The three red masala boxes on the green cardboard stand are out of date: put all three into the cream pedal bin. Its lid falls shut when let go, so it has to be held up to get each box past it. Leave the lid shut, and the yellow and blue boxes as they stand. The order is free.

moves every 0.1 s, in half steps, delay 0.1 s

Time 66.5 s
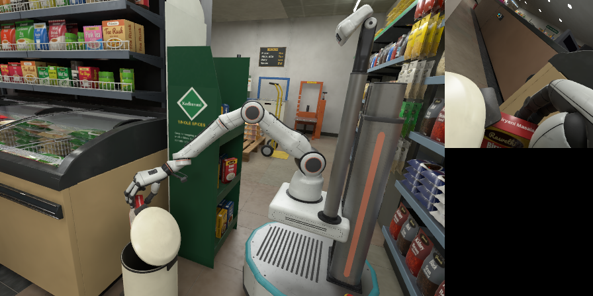C517 R412644482464593492424466445031t521540676i534593677m509592678r486561579l469559572e539531502

R523492484495492495500
R513496491497496495500
R505496497497498497500
R502496501
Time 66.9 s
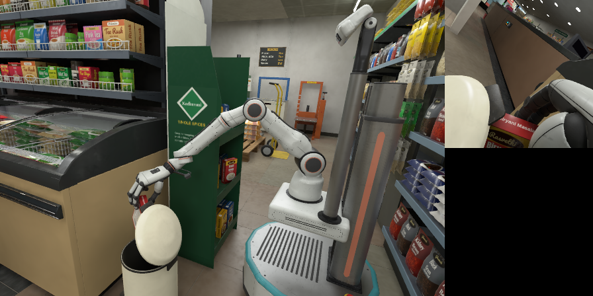C517 R418642478469594487426467441031t522540676i534593677m509592678r486561579l469559572e540529502

hold
hold
R502502494499496498500
R501506488497494495500
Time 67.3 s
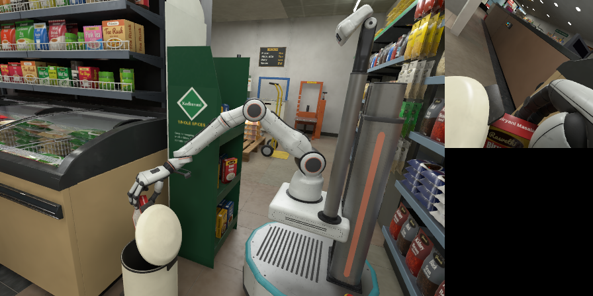C517 R418642478469594486426467441031t522540676i534593677m509592678r486561579l469559572e540529502

R502512480494492492500
R503518474491488489500
R506530471489486487500
R509540467488484482500
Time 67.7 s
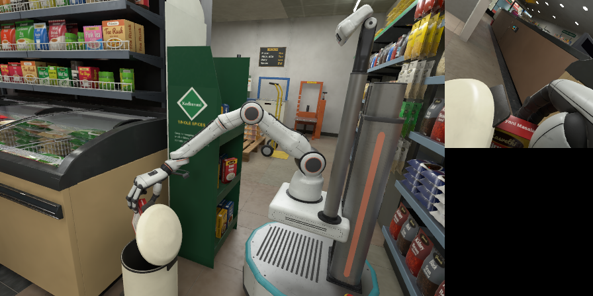C517 R418646473476595480428469437031t522540676i534593677m509592678r486561579l469559572e537533502

R515546471489484480500
R519550476489484480500
R523556484490482483500
R528560489492480485500
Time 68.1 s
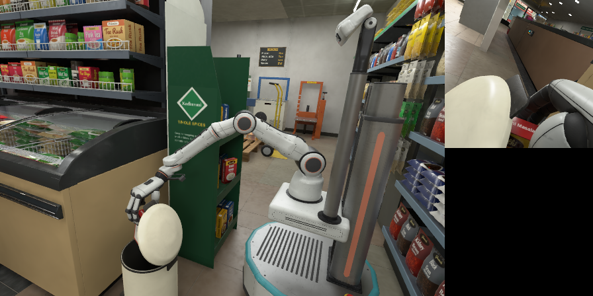C517 R422656466494596471432475431031t522540676i534593677m509592678r486561579l469559572e530545503

R529566494494476492500
R526570497498474499500
R523568500500476506500
R522564502501476511500
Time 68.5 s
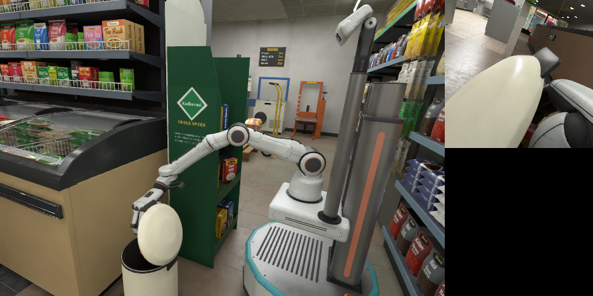C517 R428671465506595468444477421031t522540676i534593677m509592678r486561579l469559572e524561504

R522558502502476513500
R520554502504478516500
R512544501504484516500
R504536501502488513500
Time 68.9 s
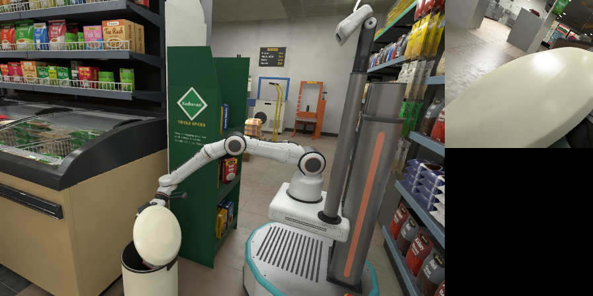C517 R433684465502596471461474412031t522540676i534593677m509592678r486561579l469559572e522571505

R498522499503490511500
R498514499502494509500
R500504500
hold
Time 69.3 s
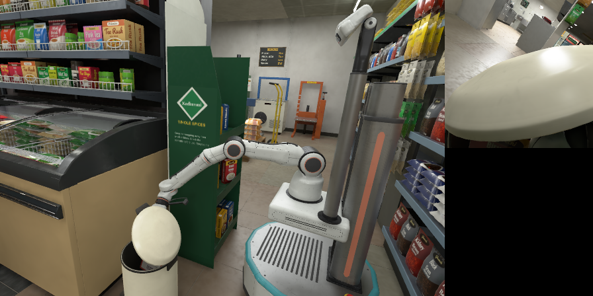C517 R432691465496596472471472408031t522540676i534593677m509592678r486561579l469559572e521576505

hold
R502496501502500501500t503520495i499490498m500491497
Rt501507498i500497499m500497499
Rt500499500i500501500m500501500
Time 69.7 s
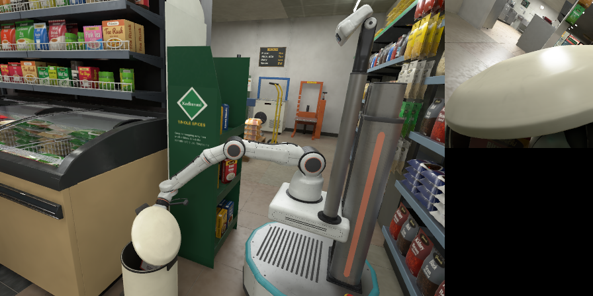C517 R432691465496596473471473408032t522540676i534593678m509592678r486561579l469559572e521576505

Ri500501500
Rt500499500i500502500m500502500
Rt500499500i500502500m500502500
Rt500495500i500506500m500507500r500499502l500499502
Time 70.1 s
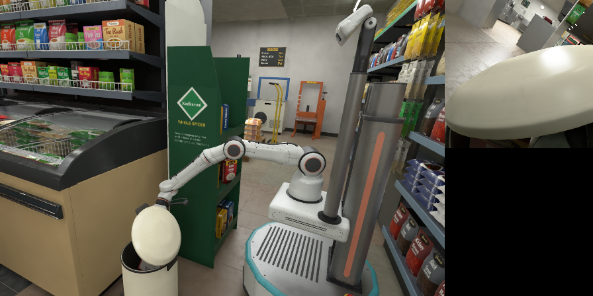C517 R432691465496596473471473408036t522537676i534595678m509594678r486561579l469559572e521576505

Rt500491500i500509500m500510500
Ri500507500r500497508l500499506
Rr500498505l502496506
Rt500499500r500498509l501498508
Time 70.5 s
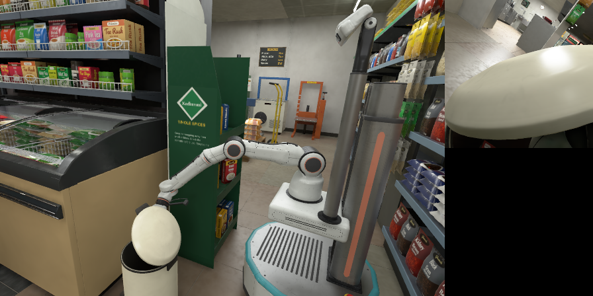C517 R432691465496596473471473408053t522529676i534603678m509604678r486559584l469558576e521576505

Rr500499507
Rr500499506l500501504
Rl501500503
Rr500500502
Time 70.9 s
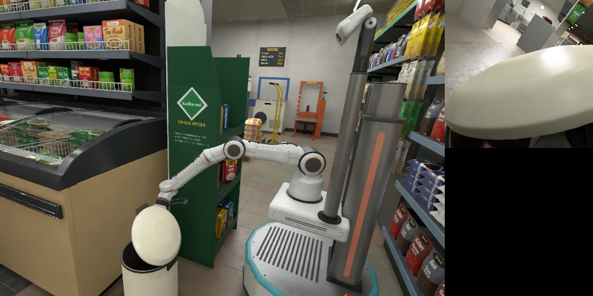C517 R432691465496596473471473408054t522529676i534604678m509605678r486557593l469556583e521576505

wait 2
R498486499498500499500t500495500i500505500m500505499
R496472499499502498500
R492454500497506495500m500504500
R490440497496508493500
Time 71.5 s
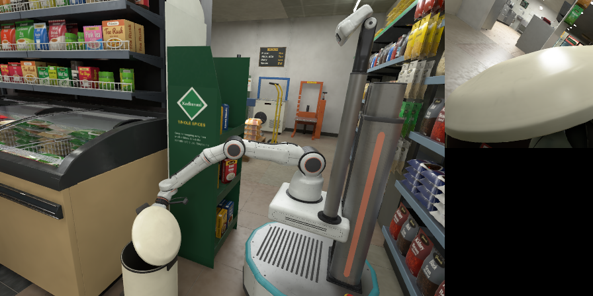C517 R432689465497596472470472409061t521525676i534607678m509608677r486557594l470556584e521575505

R490424497495508488500
R488414497496510486500
R488406497494510486500
R493402494494512486500
